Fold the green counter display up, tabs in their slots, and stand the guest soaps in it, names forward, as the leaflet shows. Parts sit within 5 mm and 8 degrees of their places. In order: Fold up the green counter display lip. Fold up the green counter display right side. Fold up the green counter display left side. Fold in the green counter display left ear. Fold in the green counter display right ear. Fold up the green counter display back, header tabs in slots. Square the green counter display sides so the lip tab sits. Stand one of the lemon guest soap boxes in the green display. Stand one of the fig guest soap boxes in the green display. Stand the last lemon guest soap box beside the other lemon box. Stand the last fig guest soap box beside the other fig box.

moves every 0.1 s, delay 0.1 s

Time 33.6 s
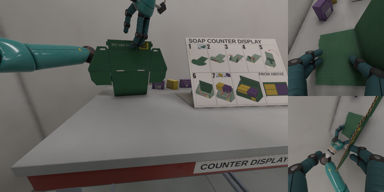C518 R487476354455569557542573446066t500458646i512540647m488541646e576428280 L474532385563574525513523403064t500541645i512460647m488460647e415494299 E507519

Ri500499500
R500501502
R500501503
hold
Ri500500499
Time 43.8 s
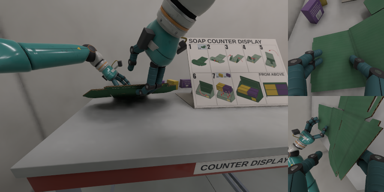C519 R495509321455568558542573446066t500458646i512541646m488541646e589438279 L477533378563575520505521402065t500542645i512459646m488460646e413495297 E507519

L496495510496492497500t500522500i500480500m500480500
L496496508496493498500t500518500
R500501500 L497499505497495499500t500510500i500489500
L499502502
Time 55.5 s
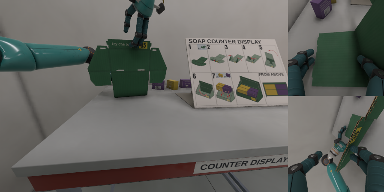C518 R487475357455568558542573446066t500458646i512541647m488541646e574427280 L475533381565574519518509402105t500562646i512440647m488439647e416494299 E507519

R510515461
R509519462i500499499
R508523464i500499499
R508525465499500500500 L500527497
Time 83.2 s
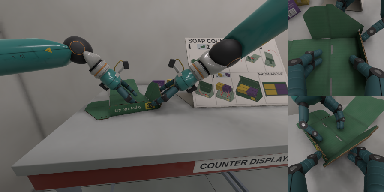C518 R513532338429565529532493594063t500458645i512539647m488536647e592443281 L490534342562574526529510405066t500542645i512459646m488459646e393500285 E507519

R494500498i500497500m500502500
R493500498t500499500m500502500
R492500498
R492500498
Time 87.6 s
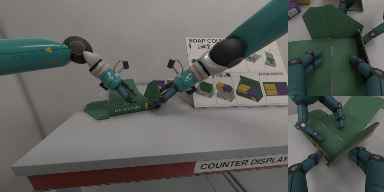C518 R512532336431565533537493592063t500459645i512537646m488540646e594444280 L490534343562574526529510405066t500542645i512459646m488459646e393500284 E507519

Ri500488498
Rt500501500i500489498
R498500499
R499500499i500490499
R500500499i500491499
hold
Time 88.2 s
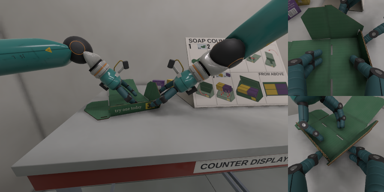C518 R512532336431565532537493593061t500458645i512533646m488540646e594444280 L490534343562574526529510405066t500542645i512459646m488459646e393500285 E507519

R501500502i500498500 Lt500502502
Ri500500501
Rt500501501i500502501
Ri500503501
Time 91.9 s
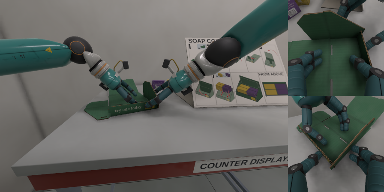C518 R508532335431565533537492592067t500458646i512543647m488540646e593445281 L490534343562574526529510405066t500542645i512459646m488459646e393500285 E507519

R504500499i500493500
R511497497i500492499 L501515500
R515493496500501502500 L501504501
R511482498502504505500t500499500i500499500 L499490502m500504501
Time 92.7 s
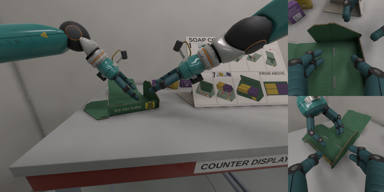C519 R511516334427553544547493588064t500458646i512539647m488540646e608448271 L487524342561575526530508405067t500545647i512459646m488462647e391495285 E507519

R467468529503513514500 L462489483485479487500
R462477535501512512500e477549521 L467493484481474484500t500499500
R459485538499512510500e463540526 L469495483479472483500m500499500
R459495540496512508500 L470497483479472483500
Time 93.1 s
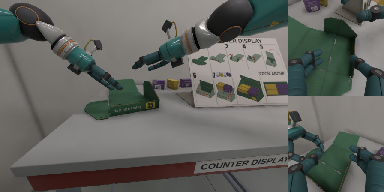C519 R498500345428536559563500577065t500458646i512541647m488540646e606467276 L472518335565570530555483418066t500543645i512459646m488460646e376490271 E507519

R458501541494512506500 L472500483480472483500
R459509541493512503500 L475503484480472483500
R460516542491512501500 L478504485479471483500
R464522539490512499500 L480506486479471482500
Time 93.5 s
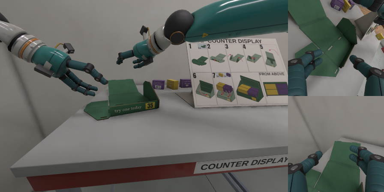C519 R482500363436535568575512565066t500458646i512541647m488540646e585475286 L460517328568563538573448456065t500542646i512459646m488459647e365483255 E507519

R470528534490512497500 L483509488480472482500
R476531528490511496500 L487512489479472483500e493498478
R482530522491509496500 L491514491479472483500e496516481
R489529516493508496500 L495515494481474484500
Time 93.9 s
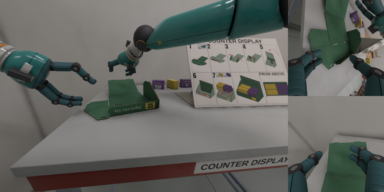C519 R469511378449548571585519549066t500458646i512541647m488540646e559476291 L452520323565558549564424506065t500542646i512459646m488459647e360476244 E507519

R493527511495506496500 L498513497484478487500
R496524507497504497500 L500510499489484491500
R498522503 L501506500495492495500
R500517500 L500502500
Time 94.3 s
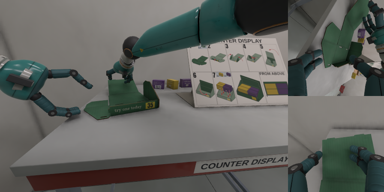C519 R466522383457556571590518540066t500458646i512541647m488540646e545478290 L451525322559558556540419542065t500542646i512459646m488459647e361489238 E507519

R500508500
Rm500501501
hold
hold
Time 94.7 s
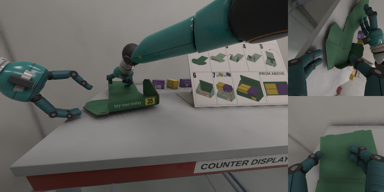C519 R466526383458556571590518539066t500458646i512541647m488540646e543480290 L451526322559558557538418543065t500542646i512459646m488459647e361490238 E507519

R500501500
hold
R500502500t500498500i500502500m500502500
R500504500m500503500
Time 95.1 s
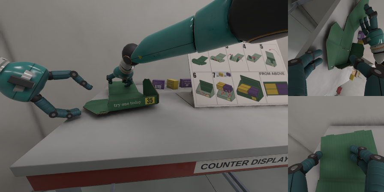C519 R466526383458556571590518539066t500458646i512541647m488541647e543480290 L451526322559558557538418543065t500542646i512459646m488459647e361490238 E507519

R500505500 L503501503
R500504500 L507501508
L511502512
L512502514501500500500
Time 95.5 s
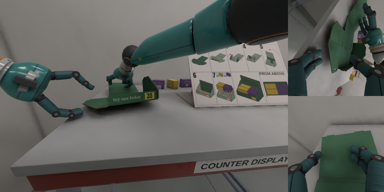C519 R466527383458556571590518539069t500456646i512542647m488543647e543481289 L452526323559558557538418543065t500542646i512459646m488459647e362492240 E507519

R501498500m500501499 L512502515
R501492499 L512502515501500500500
R501485498 L511501511
R501478497m500499500 L506500506
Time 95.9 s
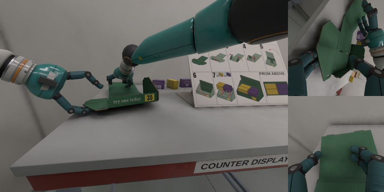C519 R466526382458557571590518539070t500456646i512542647m488543646e544480290 L457527329559557557538418542066t500542646i512459646m488459647e366499247 E507519

R503472494500499499500 L501500502
R505467489499497496500
R509467481497496493500e521469504
R515474469496495491500
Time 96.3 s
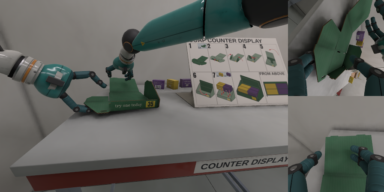C519 R468513379458558570590515541069t500456646i512543647m488543646e552470292 L459527331559557557538418542066t500542646i512459646m488459647e368500249 E507519

R521484460496495490500
R524496456496495491500
R524504455496495492500
R524513455496495491500
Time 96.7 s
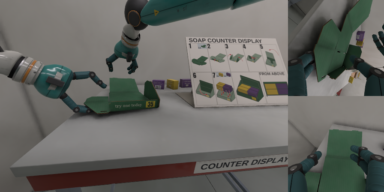C519 R476507362462567564588505547069t500456646i512543647m488542646e568462291 L459527331559557557538418542066t500542646i512459646m488459647e368500249 E507519

R522520458497495491500
R520528461497495492500
R517533467496496492500
R513535476496496493500
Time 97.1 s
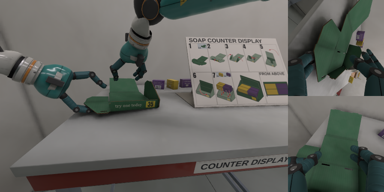C519 R484514346465572560585497553069t500456646i512543647m488542646e576462289 L459527331559557557538418542066t500542646i512459646m488459647e368500249 E507519

R508534485498496494500e502509500
R505534491498497495500
R502525495498498496500
R501512498
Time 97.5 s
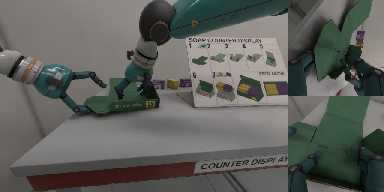C519 R489530338470578555581491558069t500456646i512543647m488542646e577467289 L459527331559557557538418542066t500542646i512459646m488459647e368500249 E507519

hold
hold
R500501500 Lm500502500
hold
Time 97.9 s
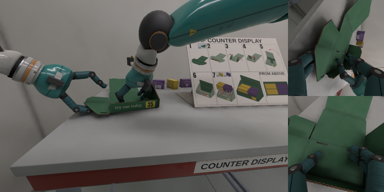C519 R489531338470579554581491558069t500456646i512543647m488542646e577467289 L459527331559557557538418542066t500542646i512459646m488458647e368500249 E507519

hold
L500499500m500503500
hold
hold
Rt500501500
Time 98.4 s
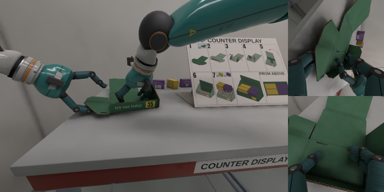C519 R489532338470579554581491558069t500456646i512543647m488542646e577467289 L459527331559557557538418542066t500542646i512459646m488458647e368500249 E507519

Lm500503500
R500501500
R500503500
R500506500 Lm500503499
R500508500 Lm500504499
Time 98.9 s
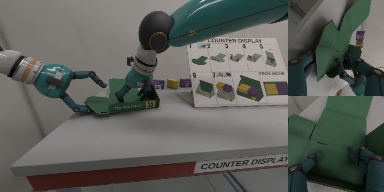C519 R489532338470579554581491558069t500457646i512543647m488542646e577468289 L459526331559557557538418542066t500542646i512459646m488458647e368500249 E507519

R501509500
R501509500
R501511500t500499500
R501513500
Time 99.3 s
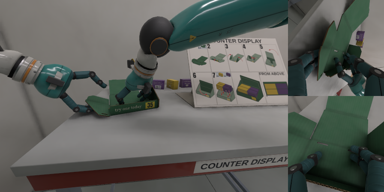C518 R488533338469578554581492558068t500457645i512543647m488543646e578469289 L459526331559557558538418542066t500542646i512459646m488459646e368500249 E507519

R501514501
R502515501m500499501 Lm500503500
R502516501
Rt500498501
hold
Rm500499502
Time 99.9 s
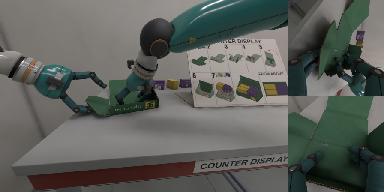C518 R488534338468578555581492558068t500457645i512543647m488543646e578470290 L459527331559557558538418542065t500542646i512459646m488460646e368500249 E507519

Rt500497501
L500499502500500499500
Rm500499502 L496495506500501499500m500502500
Rt500497502 L491491509500502498500
L495488510
R501517501 L503487508
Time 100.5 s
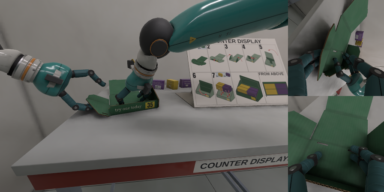C518 R488533338469578555581491558068t500457645i512543647m488542647e577470290 L457525333561556557538417541066t500542646i512459646m488459647e366497249 E507519

L509487507
Rt500496501 L512489507
L512492507
L511495506
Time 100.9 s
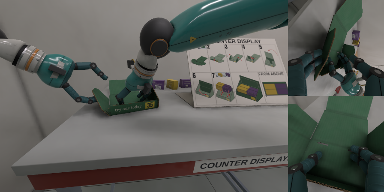C518 R488533338468578555581492558068t500457646i512543647m488543647e578470290 L461519335561555557537417541066t500542646i512459646m488459647e369498255 E507519

R501517501 L510496506
Rt500495501 L509497505
Rt500495500m500499500 L506498504
hold
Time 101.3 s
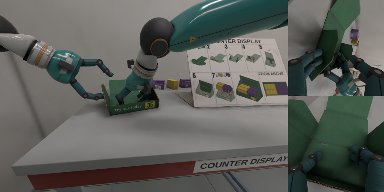C518 R488533338468578555581492558068t500458646i512543647m488543647e578470290 L465517337561555557537417541066t500542646i512459646m488459646e371499258 E507519

hold
Rt500495501
Rt500495501 Lm500502501
Rm500499501
Rt500494501 L499501503
L499502504m500502500
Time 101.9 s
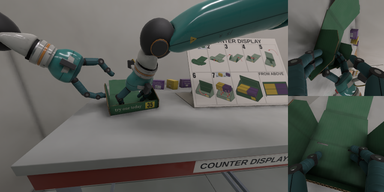C518 R488533338468577555581492558069t500457645i512543647m488542646e578470290 L465517337561555557537417541065t500542646i512459646m488459647e371499259 E507519

hold
hold
hold
L501502502m500501499
L502501503
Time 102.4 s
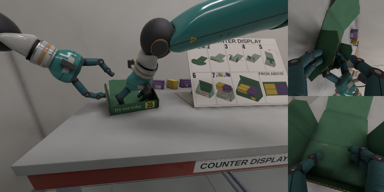C518 R488533338468577555581492558069t500457646i512543647m488542646e578470290 L465517337561555557537417541065t500542646i512459646m488460647e371499259 E507519

Rt500494500 L504501504
Rm500500501 L504501504
L504501503m500501500
L505502503
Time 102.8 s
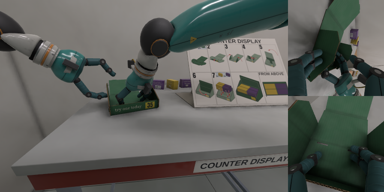C518 R488533338468578555581492558069t500457645i512543647m488542646e578470290 L466517338561555557538417541066t500542646i512459646m488459646e372500260 E507519

Rt500494501 L506502504
L500501502m500502501
L499502501
Rt500493501
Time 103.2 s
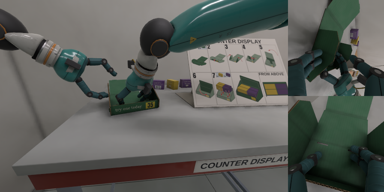C518 R488533338469578555581492558069t500457645i512543647m488542646e578470290 L467517338561556556538417541066t500542646i512459646m488458646e373500261 E507519

hold
hold
hold
L494499500
Rm500501502 L487495498501501500500
